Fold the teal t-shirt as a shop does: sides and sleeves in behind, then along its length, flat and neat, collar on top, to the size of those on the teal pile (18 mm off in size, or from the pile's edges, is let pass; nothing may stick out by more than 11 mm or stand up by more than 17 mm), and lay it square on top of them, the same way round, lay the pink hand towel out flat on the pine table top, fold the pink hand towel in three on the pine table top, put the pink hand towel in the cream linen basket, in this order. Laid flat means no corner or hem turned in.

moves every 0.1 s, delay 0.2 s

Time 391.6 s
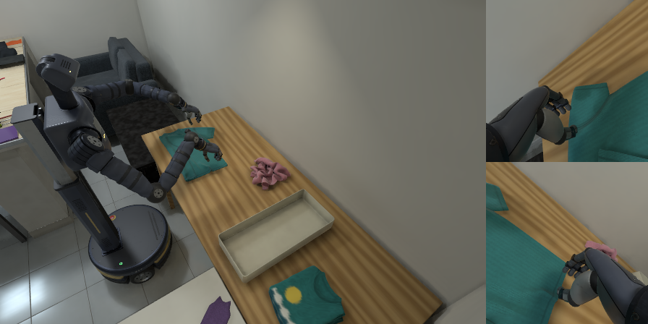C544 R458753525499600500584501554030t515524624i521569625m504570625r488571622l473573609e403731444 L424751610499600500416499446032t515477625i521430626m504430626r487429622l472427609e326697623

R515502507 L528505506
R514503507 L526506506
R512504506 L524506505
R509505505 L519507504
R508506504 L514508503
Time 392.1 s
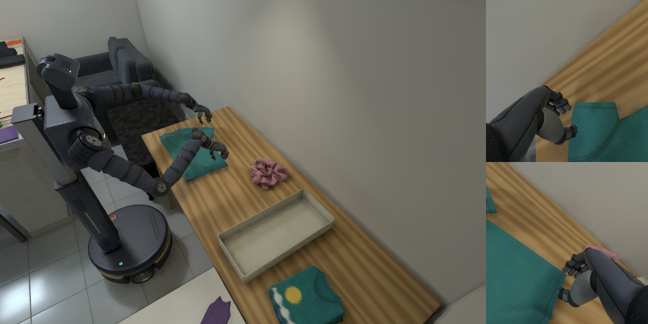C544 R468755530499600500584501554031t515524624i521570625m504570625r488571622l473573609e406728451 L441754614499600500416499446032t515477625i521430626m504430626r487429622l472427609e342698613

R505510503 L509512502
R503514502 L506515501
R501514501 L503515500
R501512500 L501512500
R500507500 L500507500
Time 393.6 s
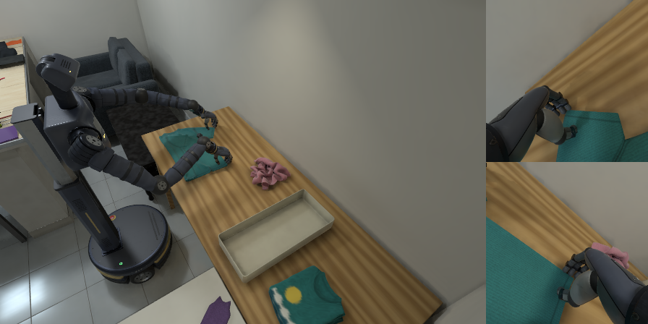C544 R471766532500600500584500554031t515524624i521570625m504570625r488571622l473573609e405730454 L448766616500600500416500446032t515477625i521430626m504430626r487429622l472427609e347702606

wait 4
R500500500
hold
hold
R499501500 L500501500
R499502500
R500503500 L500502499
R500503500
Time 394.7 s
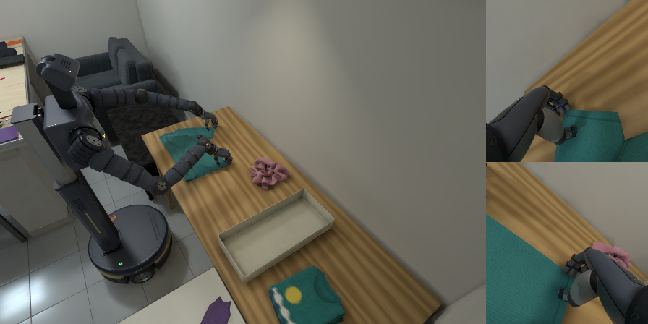C544 R471768532500600500584500554031t515524624i521570625m504570625r488571622l473573609e404731454 L448768616500600500416500446032t515477625i521430626m504430626r487429622l472427609e348703605

R500503500 L500502500
R500504500 L500502500
L500502500
hold
L500503500
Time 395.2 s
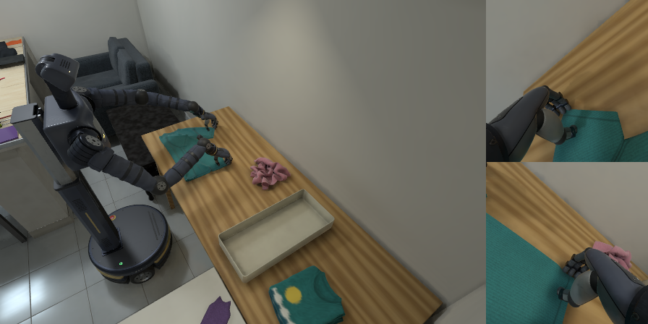C544 R471768532500600500584500554031t515524624i521570625m504570625r488571622l473573609e404731454 L447768615500600500416500446032t515476624i521430626m504430625r487429622l472427609e348703605

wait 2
R500504500t500504501i500495500m500495500r500495500l500495500 Lt500495500i500506500m500505500r500506500l500505500
hold
Rt500504500i500495500m500495500r500495500l500495500 Lt500495500i500506500m500505500r500506500l500505500
Rt501507500i500495500m500495500r500495500l500495500 Lt500495500i500507500m500505500r500506500l500506500
Ri500495500m500495500r500495500l500495500 L501504501t500495500i500506500m500505500r500506500l500506500
Rt501506500i500495500m500495500r500495500l500495500 Lt500495500i500507500m500505500r500506500l500506500
Rt500507499i500495500m500495500r500495500l500495500 Lt500494500i500507500m500505500r500506500l500506500
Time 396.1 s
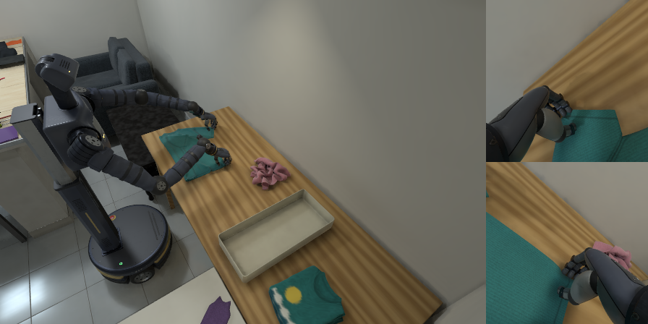C544 R471768532500600500584500554023t514526625i521564625m504564625r488564622l472566609e404731454 L447768615500600500416500446020t515472625i521437626m504436625r487437622l472434609e348703605

Rt500507499i500495500m500495500r500495500l500495500 Lt500494500i500507500m500505500r500506500l500506500
Rt500507500i500494500m500494500r500495500l500495500 Lt501494500i500508499m500505500r500506500l501506500
Rt500506500i500494500m500494500r500495500l500495500 Lt501493499i500508498m500505500r500506500l501506500
Rt501506500i500494500m500494500r500495500l500494500 Lt501493499m500505500r500506499l500506500
Rt501501499i500493498m500494499r500494500l500494500 Lt501496499m500505500r500505499l500506500
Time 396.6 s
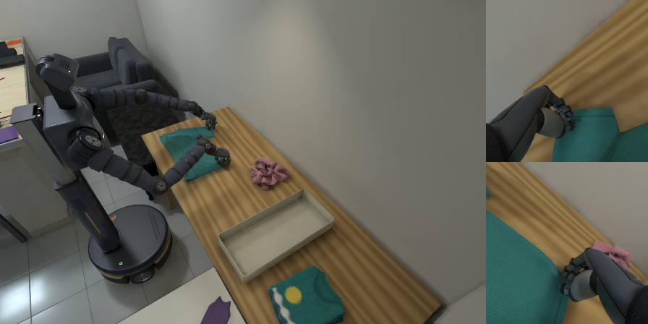C544 R471768532500600500584500554008t514533625i521556626m504556626r488556622l472558609e404731454 L447768615500600500416500446005t514465625i521448626m504444625r487446622l472444610e348703605

Ri500493498m500494499r500494500l500494500 L501505501t501497499m500505500
Rt502519494i499491497m501495498 Lt501496499i500502499m500501500
Rt504533486i498485493m501493495 Lt502481494i499509496m500502498
Rt506543478i497479489m501491493 Lt504467486i498517493m500505496
R501505500 L500504500t506459478i497523489m501509495
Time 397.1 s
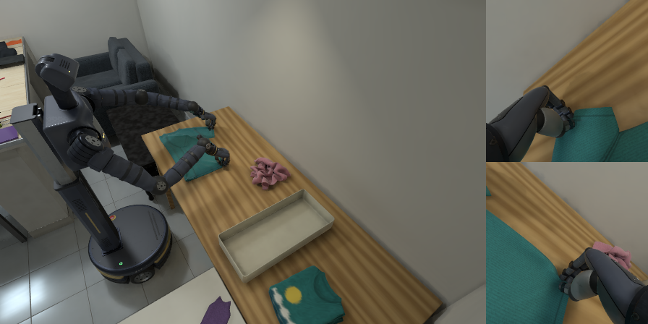C544 R471768532500600500584500554000t515534625i521550625m504549626r488548622l472550610e404731454 L448768615500600500416500446000t514465625i521450625m504451625r487453621l472451610e348703605

Lm501509495
hold
R501505499 L501504501
hold
hold
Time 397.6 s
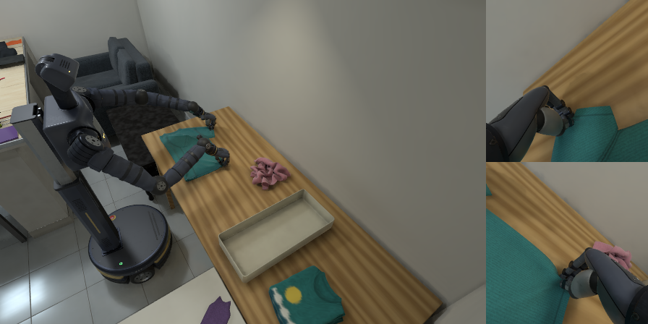C544 R471768532500600500584500554000t515539624i522551626m504551625r488548622l472549609e404731454 L447768615500600500416500446000t514461624i522449626m504450625r487453621l472451610e348703605

L500505501
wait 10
R501504499 L500501501
R501502499500500499500 L500497501501500499500
R501499499501500498500 L500490501
R500496498501500497500 L498485500501500498500
R499494498501500497500 L496481499502500497500
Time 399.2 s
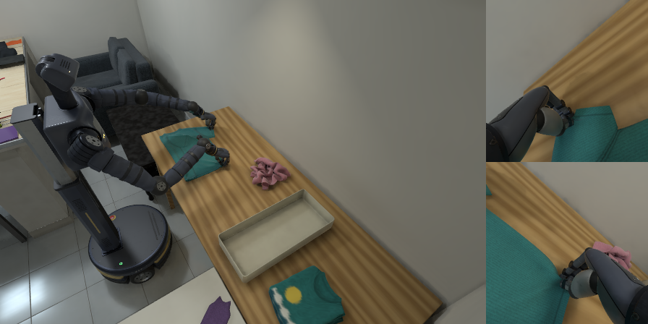C544 R471768532500600500584499554000t515539624i522551626m504551625r488548622l472549609e404731454 L447768615501600501416501446000t514461624i522450626m504450625r487453621l472451610e347703606

R498492499502500497500 L495481497502500497500
R498492499502500497500 L494481497502500497500
R497493498502500497500 L492481496502500497500
R496493497502500497500 L491482494502500497500
R495494497502500497500 L489483494502500497500
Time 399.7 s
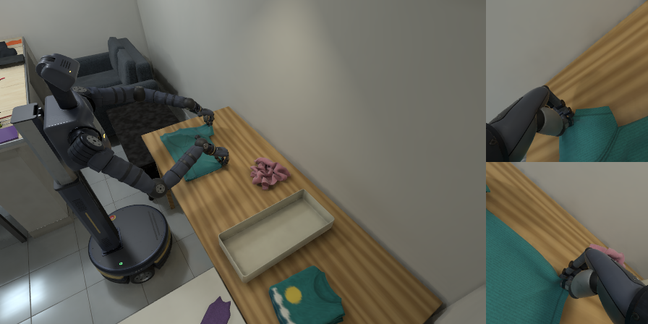C544 R470765531506600503584493554000t515539624i522551626m503551625r488548622l472549609e403732451 L445758615506600504416507446000t514461624i522450626m504450625r487453621l472451610e342701612

R495494498502500497500 L488484493502500497500
R495494498502500497500 L488486493501500497500e490494510
R495495497502500497500 L487487492501500497500
R495496496502500497500 L486488492502500497500
R494495496502500497500 L485489491502500498500
